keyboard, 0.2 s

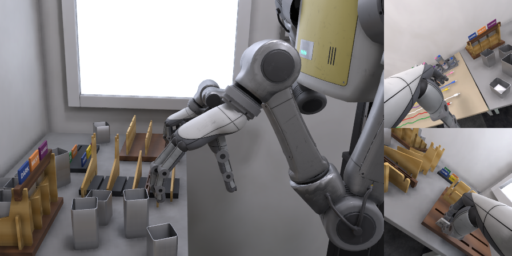R -42 514 1346, -3 100 1, -100 -3 -2, 1, tips 17 41 134, 25 58 135, 7 58 135, -11 47 60. L 16 299 598, 0 100 0, 97 0 23, 104, tips 9 10 133, 25 -112 135, 6 -113 135, -11 -113 131. Base. Camera 560, 1 31 95, 100 -4 0

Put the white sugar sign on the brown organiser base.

R> x1 thumb 1 -9 3 index 0 5 2 middle 0 4 2
